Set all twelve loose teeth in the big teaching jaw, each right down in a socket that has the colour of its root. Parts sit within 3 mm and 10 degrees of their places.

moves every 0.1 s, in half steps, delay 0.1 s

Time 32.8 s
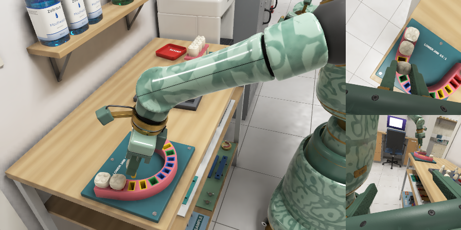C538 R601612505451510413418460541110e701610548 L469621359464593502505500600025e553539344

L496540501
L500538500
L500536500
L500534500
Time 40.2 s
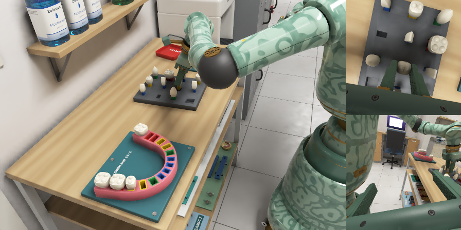C538 R601612506451510413418460541110e701610548 L497632472468594512534500594025e520577393

L491426444500492500500
L488458415500486500500
L483480393500484500500
L482494389500484500500
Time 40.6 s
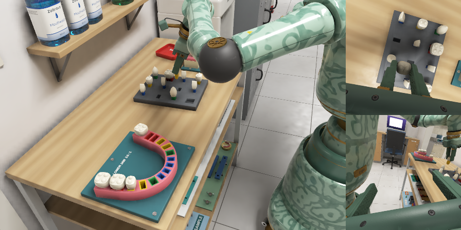C538 R601612506451510413418460541110e701610548 L495617462467594510529500596025e521569384

L482498389500484500500
L482500389498484500500
L482498389498484500500
L484498389500484500500
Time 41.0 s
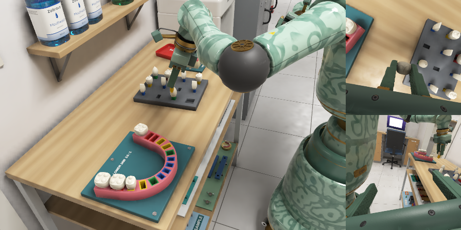C538 R601612506451510413418460541110e701610548 L491617439466594506518500598025e529563365

L484498389500482500500
L482500389500482500500
L482500389498484500500
L484498389498484500500
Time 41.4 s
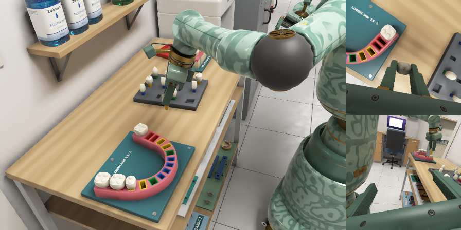C538 R601612505451510413418460541110e701610548 L487617416465594502505500600025e541553352

L484498389500484500500e554464464
L483498391500484500500e548472471
L482498389500484500500e545476476
L482498389500484500500
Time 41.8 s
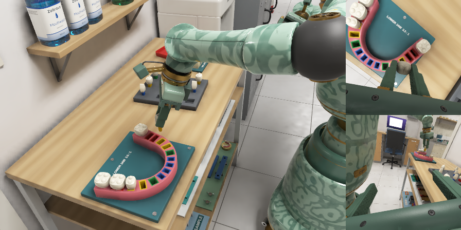C538 R601612505451510413418460541110e701610548 L483617393466594498494500600025e551545344

L483500393500484500500
L484498397498484501500
L490498423498488500500
L492498447500492500500
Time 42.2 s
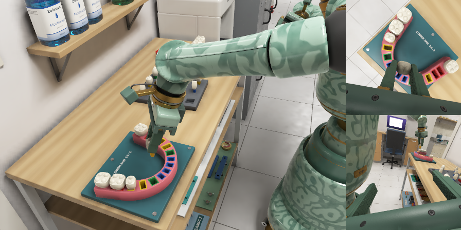C538 R601612505451510413418460541110e701610549 L479617370466594494482500598025e558541341

L494500464500494500500
L496500472
L500498484
hold
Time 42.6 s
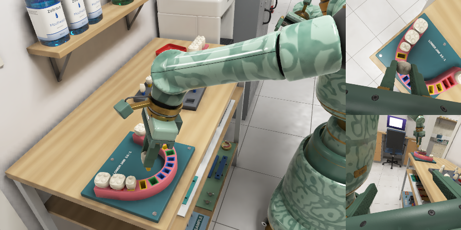C538 R601612505451510413418460541110e701610549 L478617361467594493478500597025e560540340

hold
L500500502
L498504501
L486520499
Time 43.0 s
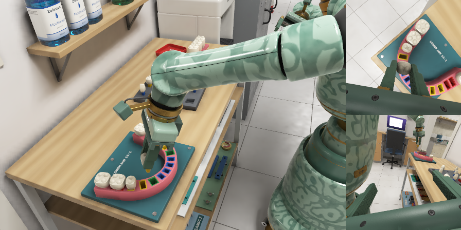C538 R601612505451510413418460541110e701610549 L478617361467594492478500597025e560540340

L476536498500498502500
L478546499
L486544499
L496542499
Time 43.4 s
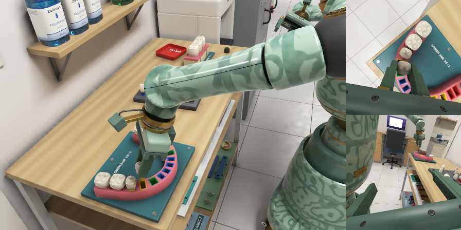C538 R601612505451510413418460541110e701610549 L474624360466594492477500597025e556543342

L500538500
L500536500
L500534500
L500522502
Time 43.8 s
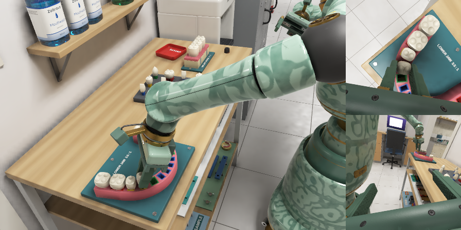C538 R601612505451510413418460541110e701610549 L473632360466594492477500597025e553545343

hold
hold
hold
L500502502502500499511
hold
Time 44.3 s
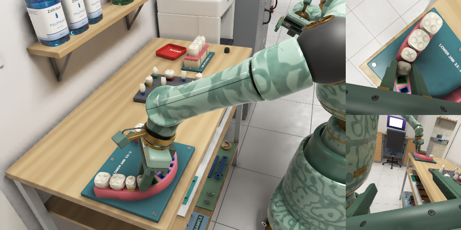C538 R601612505451510413418460541110e701610549 L473634360466594491477500597025e552546344

L500500500500500500500
hold
L502482500
L500454500e519490490
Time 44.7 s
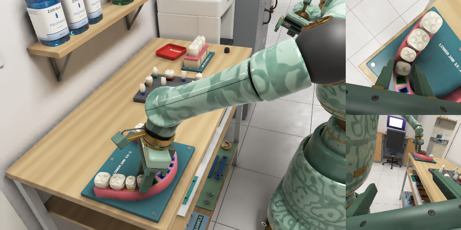C538 R601612505451510413418460541110e701610548 L473634360466594492477500597036e551546344

L505434514500502500500e524488487
L509430539500506500500
L514448569500512500500
L520480595500516500500
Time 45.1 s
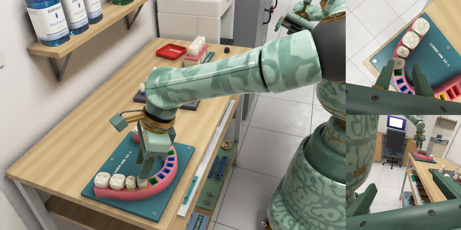C538 R601612505451510413418460541110e701610548 L474623364466594493479500598036e555544342

L523502610500518500500
L524510615500520498500
L524510613500520498500
L524508613500520500500
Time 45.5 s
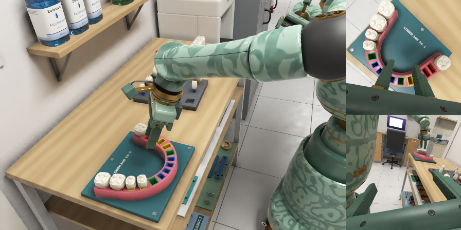C538 R601612505451510413418460541110e701610548 L479621385465594497491500600036e551545344

L522508612500518500500
L523508610500518500500
L524508613502520499500
L524508613502520499500
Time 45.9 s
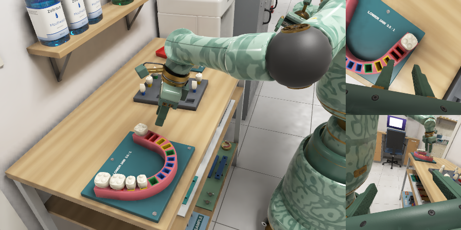C538 R601612505451510413418460541110e701610548 L483623408465594501505501600036e542552350

L523508610500518500500
L525508611500518500500
L524508613500520500500e453544567
L524508613500520500500e453538575
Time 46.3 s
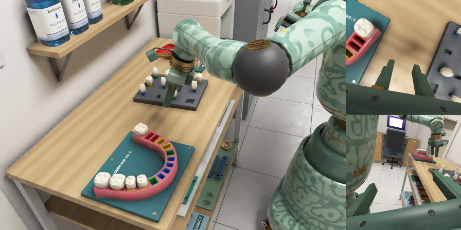C538 R601612505451510413418460541110e701610548 L489625432466594506519500598036e532562361

L521506600500516500500
L517504574500512500500
L512502552502510500500
R500498498 L508502535
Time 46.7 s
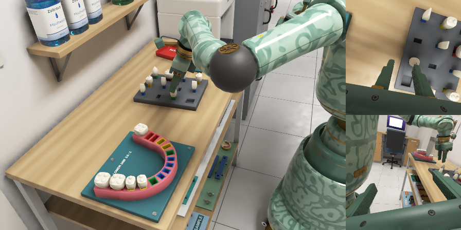C538 R601612506451510413418460541110e701610549 L493626452467594509530501595036e524569376

L505502522500504500500
hold
L501498502
hold
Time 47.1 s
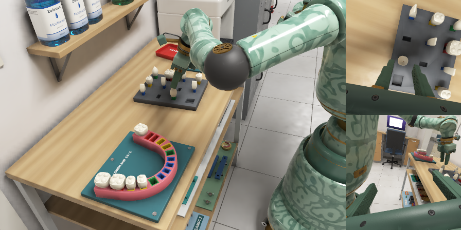C538 R601612506451510413418460541110e700610549 L494627458468594511533501594036e522570380

hold
L491522502502500499500
L485542503
L489550503
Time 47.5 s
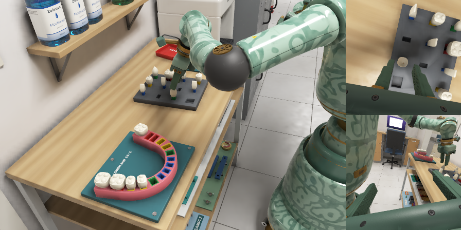C538 R601612505451510413418460541110e700610549 L493630458468594512533500594036e523571380

L495542503
L500528500
L500512498
hold
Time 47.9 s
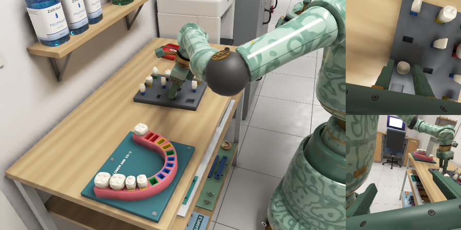C538 R601612505451510413418460541110e700610549 L492637458468594512533499594036e523575381

hold
L502498500500500500464
hold
hold
hold
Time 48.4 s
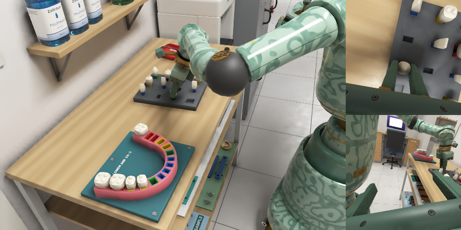C538 R601612505451510413418460541110e700610549 L492637458468594512533499594022e523575381

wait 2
L500472498
L500440498
L500414490500498500500
L500406475500494500500
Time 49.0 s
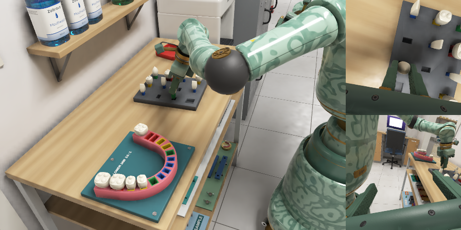C538 R601612505451510413418460541110e700610549 L492632458468594512534499594022e523572380

L495426443500486500500
L492458412500476500500
L489484390500472500500
L491494385498470500500
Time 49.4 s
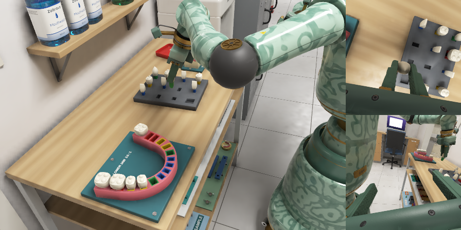C538 R601612506451510413418460541110e700610549 L491617448467594509524499597022e525565372

L491498385498470500500
L490500389500470498500
L489500384500470500500
L491500385500470500500
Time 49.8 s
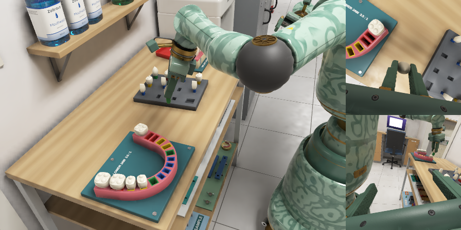C538 R601612506451510413418460541110e700610549 L489616424466594502503499600022e536557357

L492498387500470500500
L491498385500470500500
L491498385498470500500e549472469
L492500387498470500500e548480471
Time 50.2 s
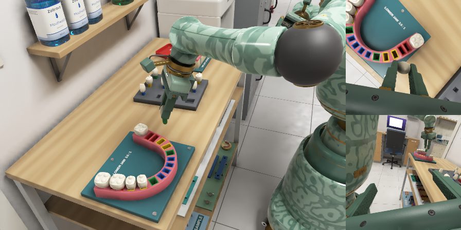C538 R601612505451510413418460541110e700610549 L486616400467594495481499598022e548548346

L492500387500470500500
L491498391500472500500
L492498405500476500500
L497498429498482500500
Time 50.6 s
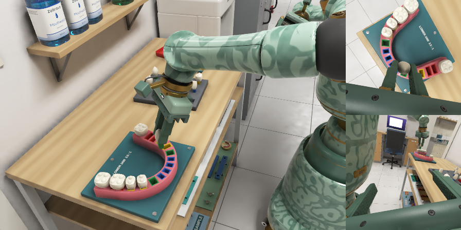C538 R601612505451510413418460541110e700610548 L484616376469594488460499592022e557543341

L497498452498488500500
L498498467500492500500
L500500484500496500500
hold
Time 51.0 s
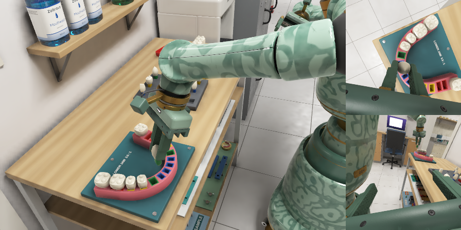C538 R601612505451510413418460541110e700610548 L483616365471594484452499587022e560542340

hold
hold
hold
L489520495
L478540490500500502500
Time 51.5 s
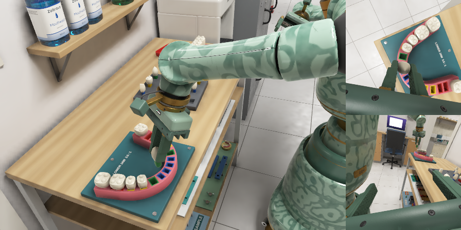C538 R601612505451510413418460541110e700610548 L483616364471594484451500587022e560541340

L478548490
L487542495
L496540499
L500538500
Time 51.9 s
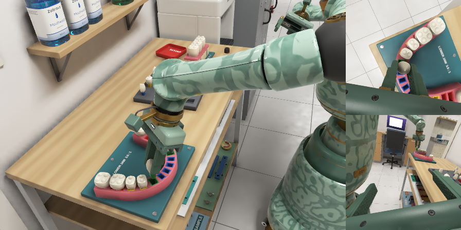C538 R601612505451510413418460541110e700610548 L479625363470594484451500587022e556545342

L500536500
L500532498
L500520500
hold
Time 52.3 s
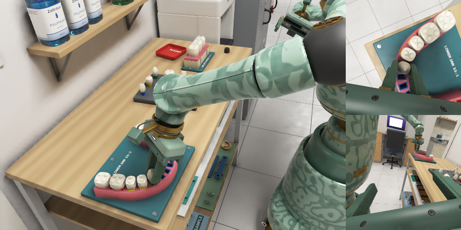C538 R601612505451510413418460541110e700610548 L479633363470594484451499587022e553546343

hold
hold
L502502500500500498511
hold
L500502500500500500500
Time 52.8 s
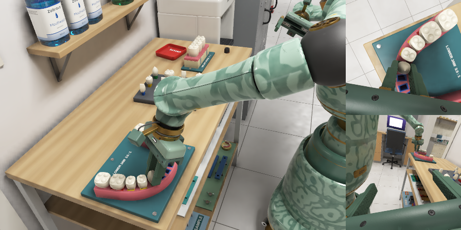C538 R601612505451510413418460541110e700610548 L479634363470594483451500587028e553547343

hold
L502484500
L502456500
L499436512500502500500e519492490
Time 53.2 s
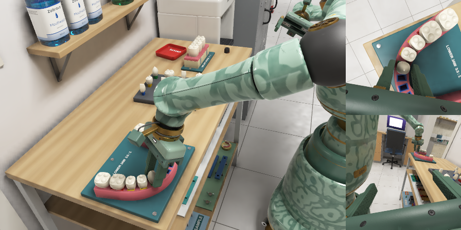C538 R601612505451510413418460541110e700610548 L479633363470594483451500587033e553547343

L496428534500508500500
L493446564500514500500
L489476590500522500500
L485500605500524500500
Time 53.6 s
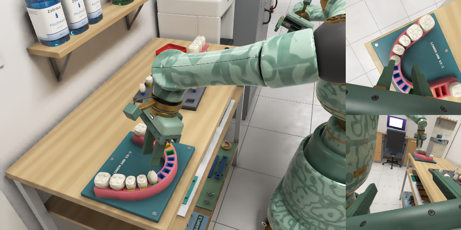C538 R601612505451510413418460541110e700610548 L479620369469594485456500590033e555545342

L486508610500526500500
L487510612500526500500
L488508610500526502500
L486508610500526502500
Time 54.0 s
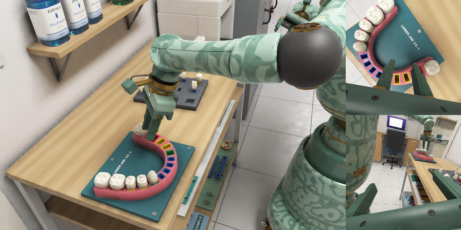C538 R601612505451510413418460541110e700610548 L476621392467594491473500596033e545551348

L486508610500526500500
L488508610502526500500
L488506608502526500500
L488506608500526502500
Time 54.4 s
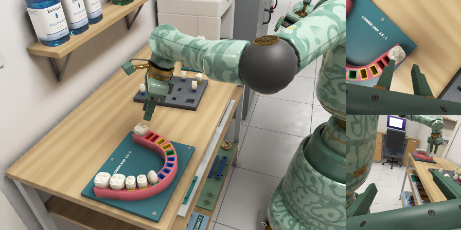C538 R601612505451510413418460541110e700610548 L473623415465594497491500600033e534559358

L488508610500526502500e454526571
L488508610500526502500e457522574
L486504608501526502500
L488508608502526500497
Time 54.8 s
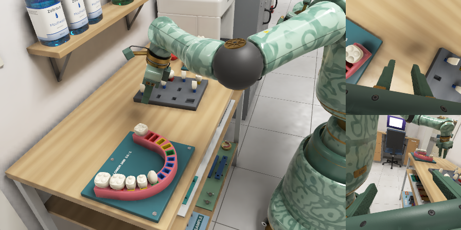C538 R601612505451510413418460541110e700610549 L470625438465593503510500599033e525565373

L489508606500524500497
L491506590500520500500
L494502567500516502500
L496502542501512502500
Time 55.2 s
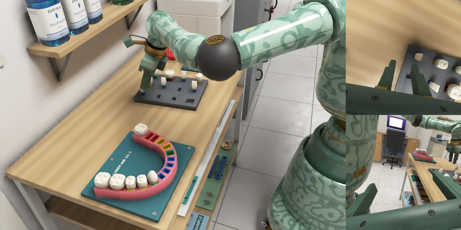C538 R601612506451510413418460541110e700610549 L468626459466594509527500596030e519569389

L497502530502508500500
L497500522502504500500
hold
hold
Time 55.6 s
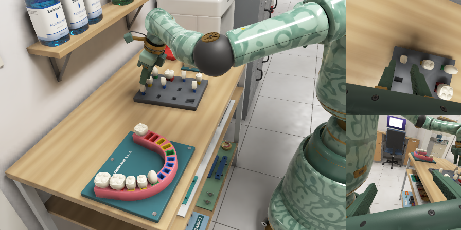C538 R601612505451510413418460541110e700610549 L467627467466593512533500594030e518570395

hold
hold
L491522502
L483542504498502500500
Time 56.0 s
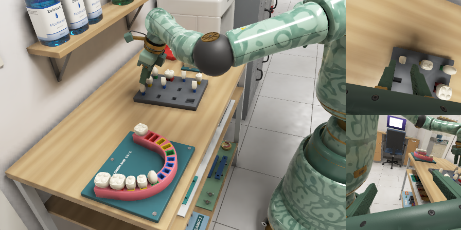C538 R601612505451510413418460541110e700610549 L467627467466593512533500594030e518570395

L485552503
L494544501
L500528500
L500510500
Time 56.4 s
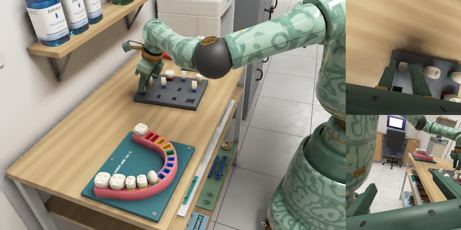C538 R601612506451510413418460541110e700610549 L465636468466594512534501594030e518574398

L500502500
hold
L502500499500500500470
hold
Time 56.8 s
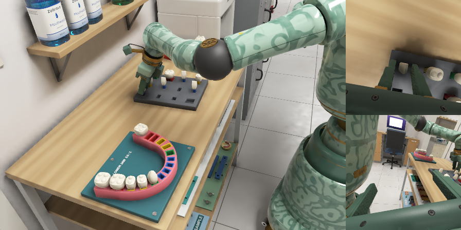C538 R601612505451510413418460541110e700610549 L465638468466593512534501594030e518575399

hold
hold
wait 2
L500472500
L500442498
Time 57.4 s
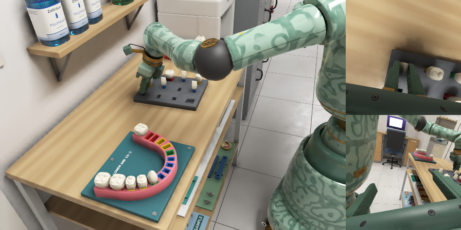C538 R601612505451510413418460541110e700610549 L465638468466593512534501594016e518575399

L502414492500498500500
L507408479500492500500
L512426449500482500500
L520454418500474498500
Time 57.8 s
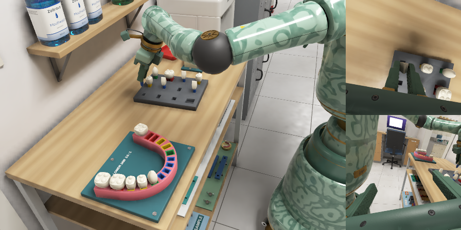C538 R601612506451510413418460541110e700610549 L465623466465593511532501595016e517568395

L522480398500468498500
L524494391500464500500
L524502391500464500500
L526500391500464500500
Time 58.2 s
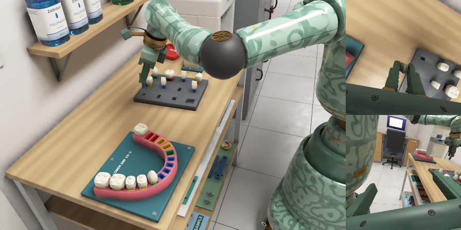C538 R601612505451510413418460541110e700610549 L469617447464593504511500599016e521564379

L526500391499464498500
L527500389499464498500
L526500391500464500500
L526500391500464500500
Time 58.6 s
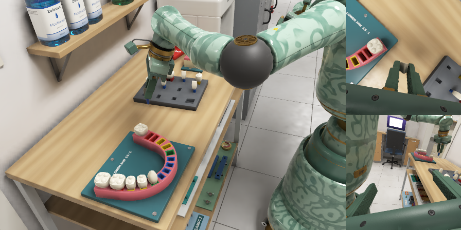C538 R601612505451510413418460541110e700610549 L474617424465593495485500599016e530560364

L526500391500464500500
L526500391498464500500
L526500393498466500500
L528500392500466500500
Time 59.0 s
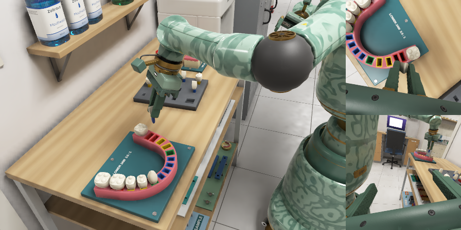C538 R601612505451510413418460541110e700610549 L480617402467593486460500592016e540554352

L528500392500466500500
L527498397500466498500e554480466
L522498419500472498500e538488478
L514498442500480500500e528490484
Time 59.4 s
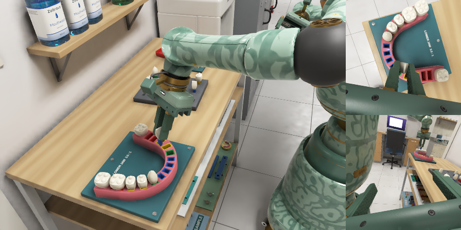C538 R601612505451510413418460541110e700610548 L485617379472593478439500579016e552547343

L510500457498486500500
L507500471500490500500
L506500485
hold
